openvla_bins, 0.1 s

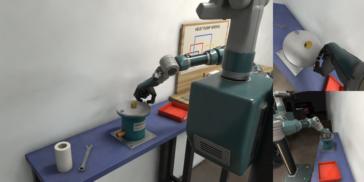R 39 58 1128, -1 93 36, -89 -18 43, 10, tips 18 29 106, 17 65 107, 6 44 74, -10 40 66, -21 39 60. Camera 1407, 2 -93 -38

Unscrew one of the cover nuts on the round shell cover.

128 128 128 128 163 141 28 128 128 128 128 128 128 128 128 128 128 128 128 128 128 128
